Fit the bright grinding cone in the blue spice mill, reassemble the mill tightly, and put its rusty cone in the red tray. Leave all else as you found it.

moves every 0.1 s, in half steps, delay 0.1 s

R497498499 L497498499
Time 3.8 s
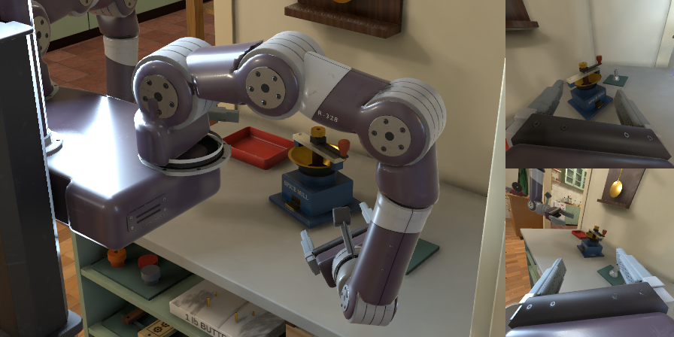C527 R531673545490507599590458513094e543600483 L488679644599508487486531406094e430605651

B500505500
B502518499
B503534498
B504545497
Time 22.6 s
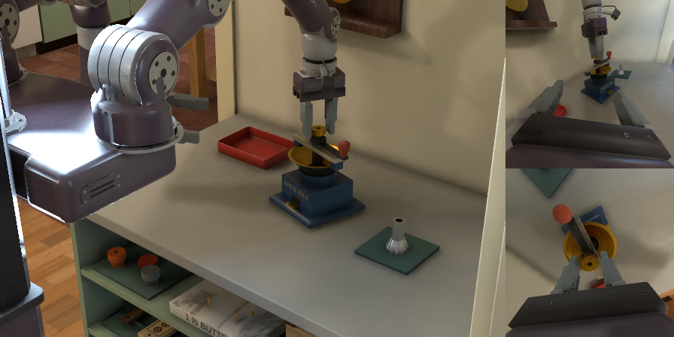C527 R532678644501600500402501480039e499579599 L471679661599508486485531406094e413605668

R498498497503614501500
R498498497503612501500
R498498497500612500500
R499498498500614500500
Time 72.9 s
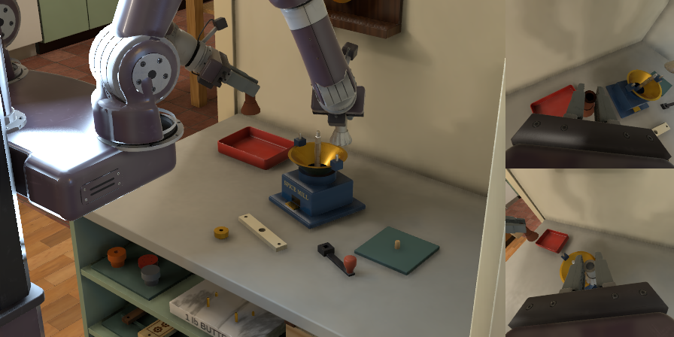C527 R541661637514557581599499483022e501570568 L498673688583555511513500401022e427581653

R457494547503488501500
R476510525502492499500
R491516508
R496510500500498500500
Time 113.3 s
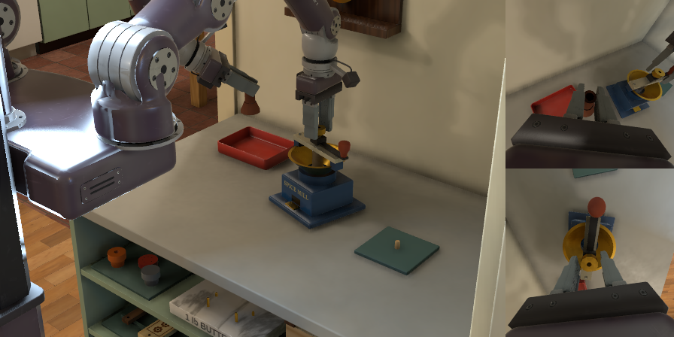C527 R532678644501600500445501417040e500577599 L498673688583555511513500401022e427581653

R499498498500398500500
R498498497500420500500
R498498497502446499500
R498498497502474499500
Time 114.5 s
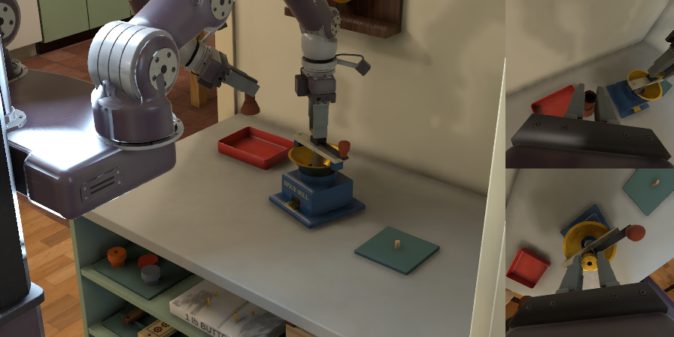C527 R532678645501600501514500401028e499577599 L498673688583555511513500401022e427581653

R498498497500560500500
R498498497500584500500
R500498496500600500500
R500498496500606500500
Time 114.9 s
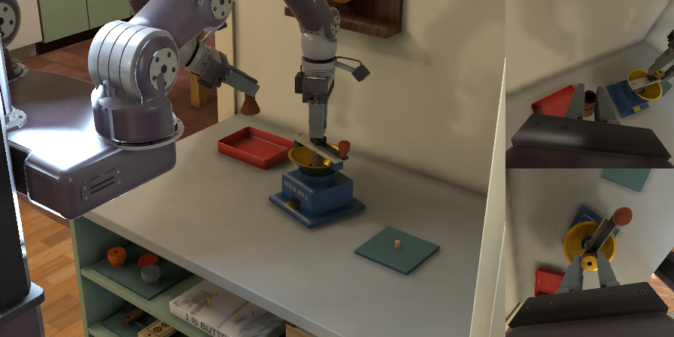C527 R532678645501600501467501406028e499577599 L498673688583555511513500401022e427581653

R500498496500606500500
R498498494502608499500
R498498494502608499500
R498498494500608500500
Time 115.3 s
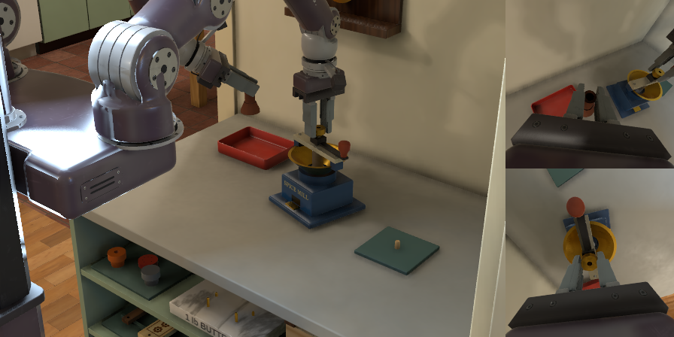C527 R532678645501600501410501456028e499577599 L498673688583555511513500401022e427581653

R498498494500608500500
R497498492500608500500
R497498492500606500500
R497498492501606502500
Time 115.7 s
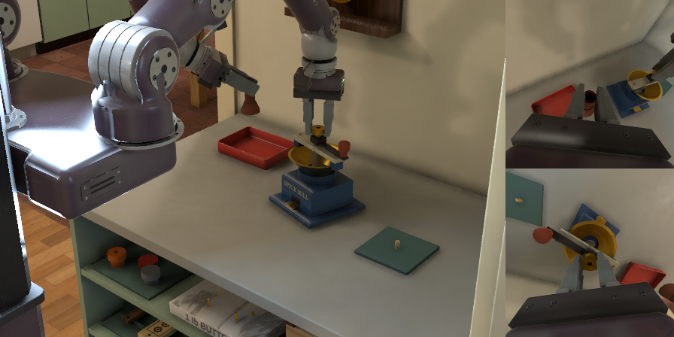C527 R532678645501600501406501533028e499577599 L498673688583555511513500401022e427581653

R496498493501608502500
R496498493501608502500
R496498493501608502500
R496498493501608502500
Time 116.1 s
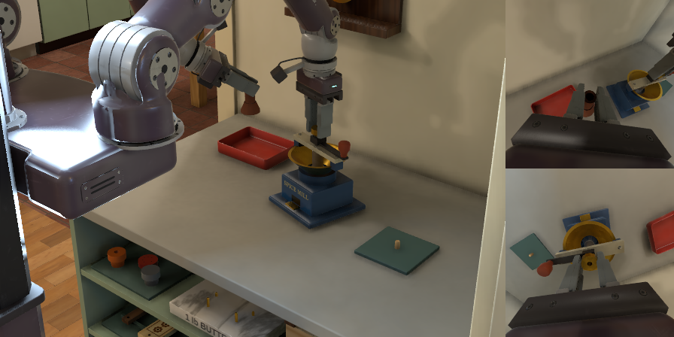C527 R532678645501600501456500590028e499577599 L498673688583555511513500401022e427581653

R496498493501606502500
R494498494501606502500
R494498494501608502500
R494498494501608502500
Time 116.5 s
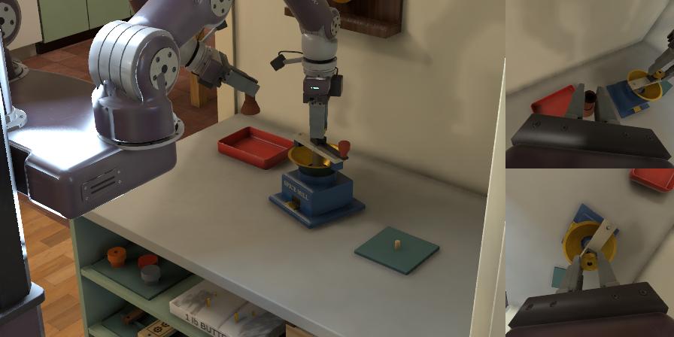C527 R532678645501600501533499594028e499577599 L498673688583555511513500401022e427581653

R494498494500606500500
R494498494500606500500
R495498496500608500500
R495498496500608500500
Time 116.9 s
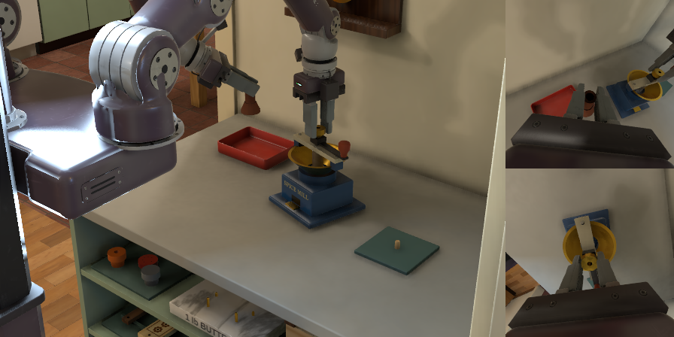C527 R532678645501600501590499544028e499577599 L498673688583555511513500401022e427581653

R495498496500604500500
R495498496500590500500
R495498496502570499512
R495498496502540499500
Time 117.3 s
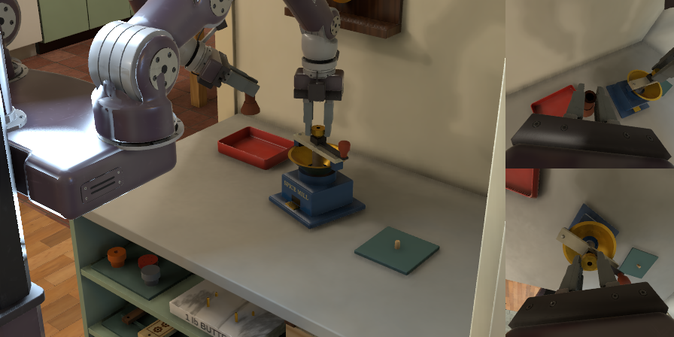C527 R532678644501600500597499475033e499577599 L498673688583555511513500401022e427581653

Re506500506
hold
hold
hold
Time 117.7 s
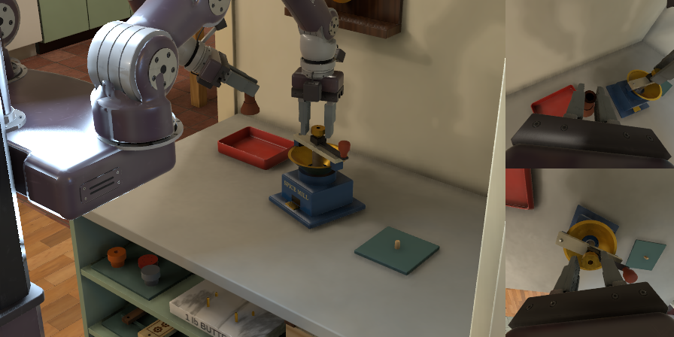C527 R531678644501600501593499464040e499577599 L498673688583555511513500401022e427581653

R499498498500456500500
R499498498500414500500
R499498498500394500500
R499498498500394500500
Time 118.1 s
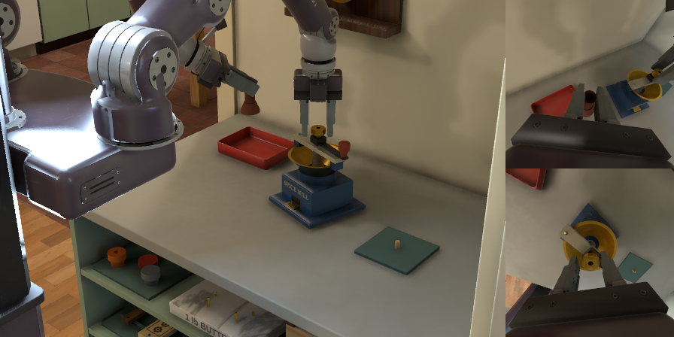C527 R531678644501600501600499504040e499577599 L498673688583555511513500401022e427581653

R498498497500394500500
R500498496500394500500
R500498496500394500500
R499498498497394499500
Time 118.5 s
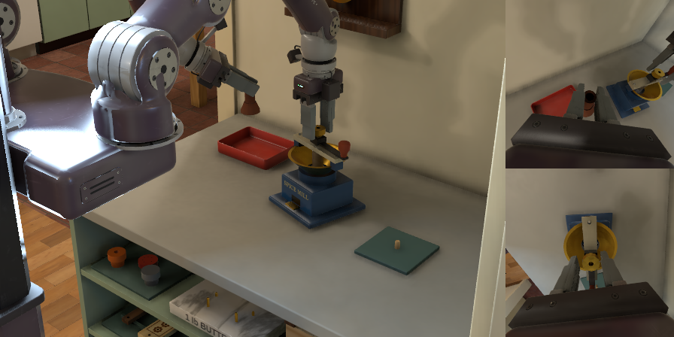C527 R531678644501600501569498573040e499577599 L498673688583555511513500401022e427581653

R499498498499394498500
R499498498500392500500
R501498497500392500500
R501498497498394501500
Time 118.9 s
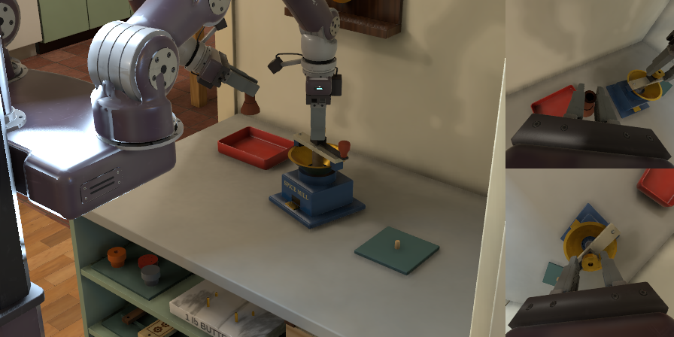C527 R532678644501600501497499600040e499577599 L498673688583555511513500401022e427581653

R499498498500394500500
R499498498500394500500
R499496498499394498500
R499496498499394498500
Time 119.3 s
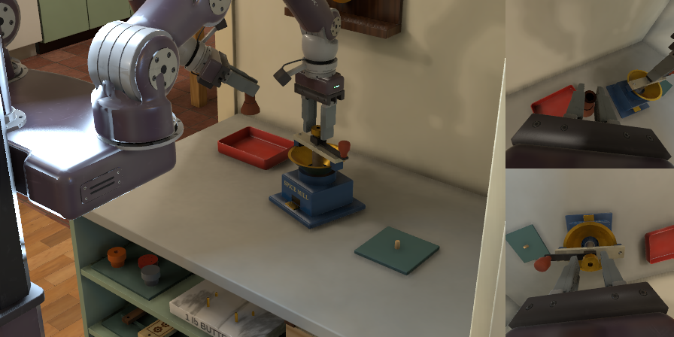C527 R532678644501600501428500569040e499578599 L498673688583555511513500401022e427581653

R499498498500394500500
R499498498500394500500
R498498497500394500500
R499498498499394498500
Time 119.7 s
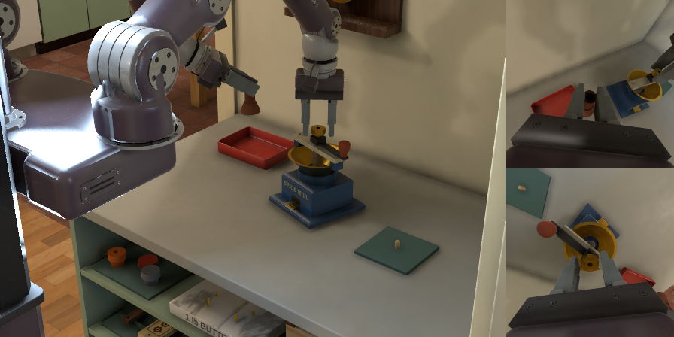C527 R532678645501600501400501499040e499578599 L498673688583555511513500401022e427581653

R499498498499394498500
R499498498500394500500
R498498497500394500500
R498498497500394500500
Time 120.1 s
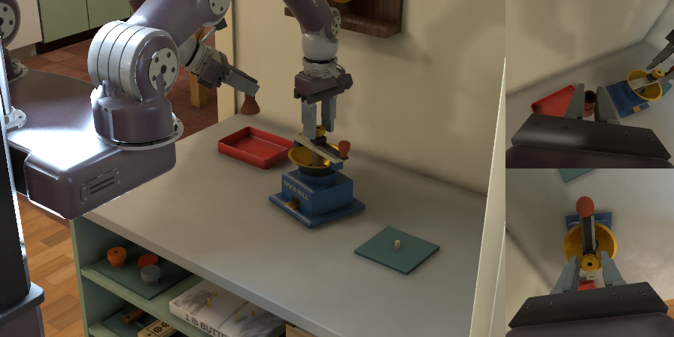C527 R532678645501600501430501429040e499578599 L498673688583555511513500401022e427581653

R499498498499394498500
R499498498499398498500
R499498498500418500500
R499498498500446500500
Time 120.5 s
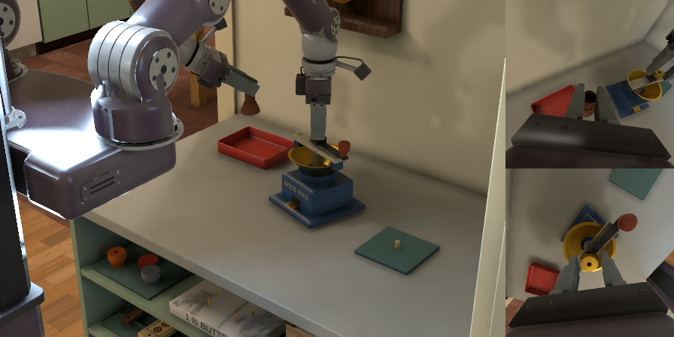C527 R532678644501600500497500400040e499578599 L498673688583555511513500401022e427581653

R499498498500474500500
hold
R499498498502498499500
R499498498502500499460
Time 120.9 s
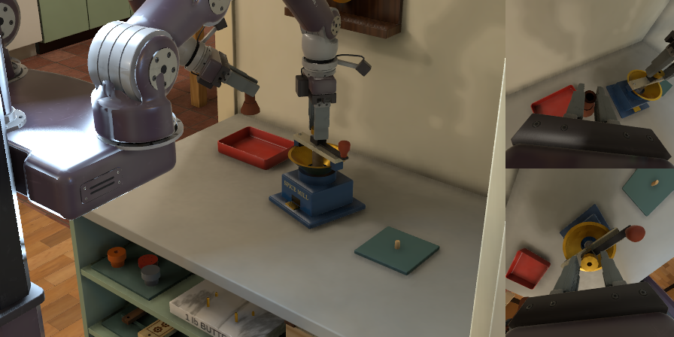C527 R532678645501600500514500401040e499578599 L498673688583555511513500401022e427581653

hold
hold
hold
R498498497500506500500
R498498497500530500500
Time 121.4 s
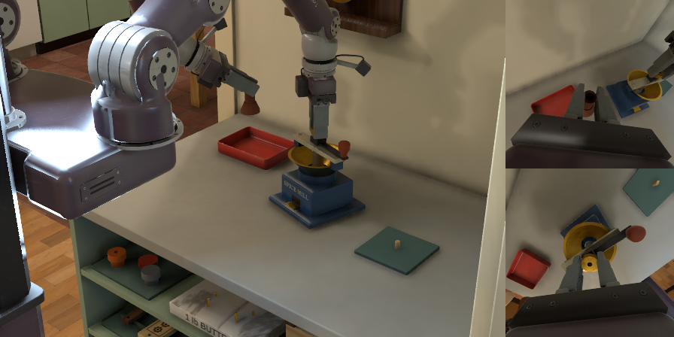C527 R532678645501600501514501401029e499578599 L498673688583555511513500401022e427581653

R498498497500560500500
R498498497500586500500
R498498497501600502500
R498498497501604502500
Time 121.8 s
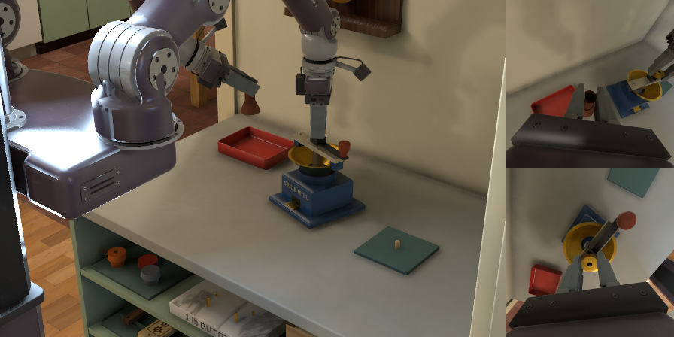C527 R532678645501600500475501403029e499578599 L498673688583555511513500401022e427581653

R498498497500606500500
R500498496500608500500
R500498496502608499500
R500498496502608499500
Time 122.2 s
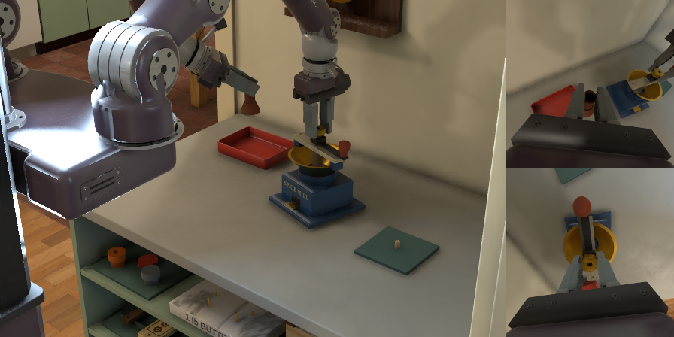C527 R532678645501600500415501448029e499578599 L498673688583555511513500401022e427581653

R500498496502608499500
R500498496502606499500
R500498496502606499500
R500498496500608500500
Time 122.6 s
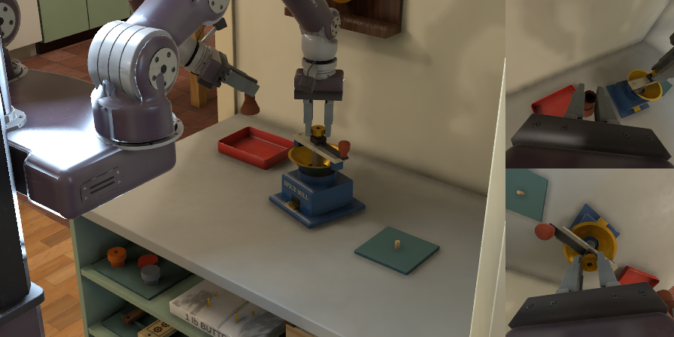C527 R532678645501600501403501523029e499578599 L498673688583555511513500401022e427581653

R500498496500608500500
R500498496500606500500
R500498496500606500500
R500498496502608499500
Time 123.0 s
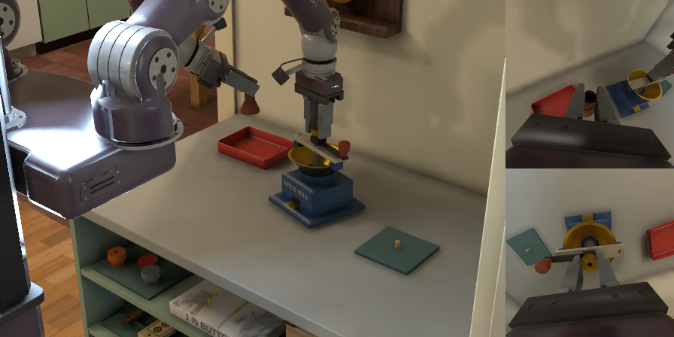C527 R532678645501600500448500585029e499579599 L498673688583555511513500401022e427581653

R500498496502608499500
R500498496502608499500
R500498496503606501500
R500498496503606501500
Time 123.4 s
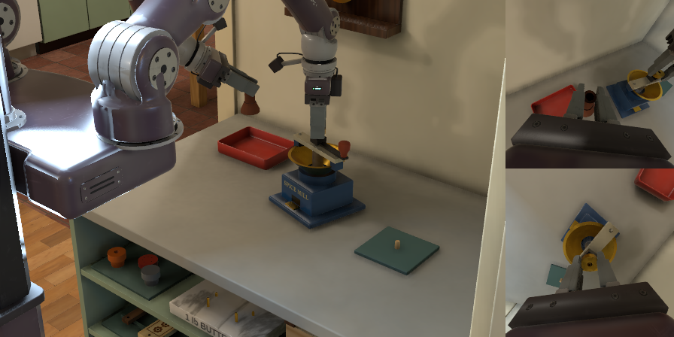C527 R532678645501600500523500597029e499579599 L498673688583555511513500401022e427581653

R500498496502608499500
R500498496502608499500
R500498496502608499500
R500498496502608499500
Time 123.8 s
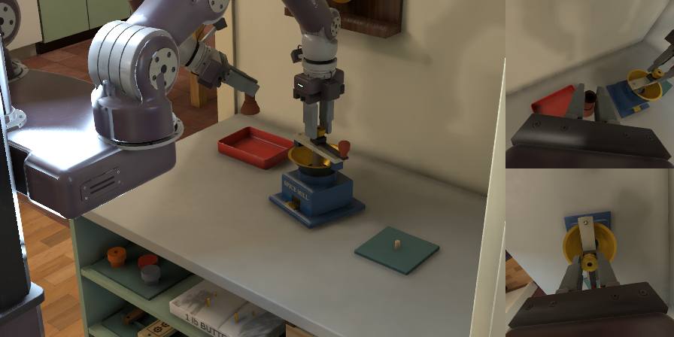C527 R532678645501600501585499552029e499579599 L498673688583555511513500401022e427581653

R500498496500604500500
R498498497500590500500
R498498497500570500511
R498498497500540500500
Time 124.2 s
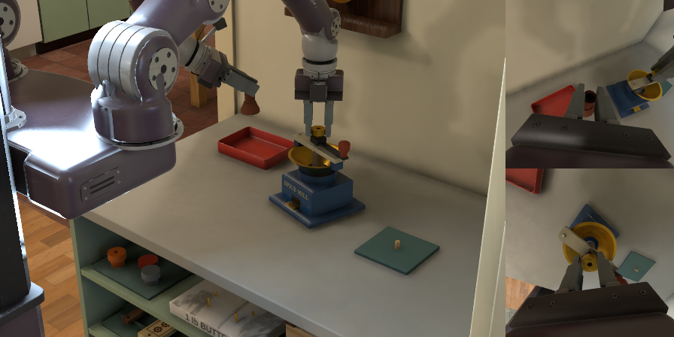C527 R532678645501600501598499481029e499579599 L498673688583555511513500401022e427581653

hold
hold
hold
hold
R498498497500456500500
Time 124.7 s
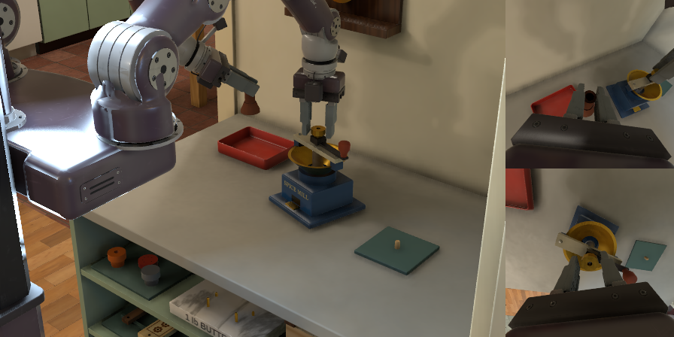C527 R532678645501600501593500464040e499579599 L498673688583555511513500401022e427581653

R498496497500414500500
R498496497500396500500
R498498497500394500500
R501500497500392500500
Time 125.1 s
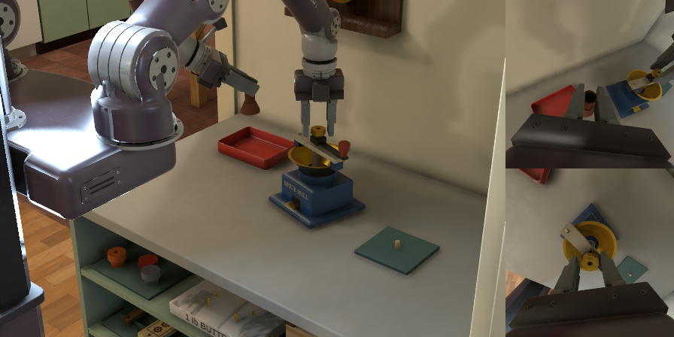C527 R532678644501600500599499513040e499579599 L498673688583555511513500401022e427581653

R501498497500394500500
R499498498500394500500
R498498497500394500500
R498498497500394500500
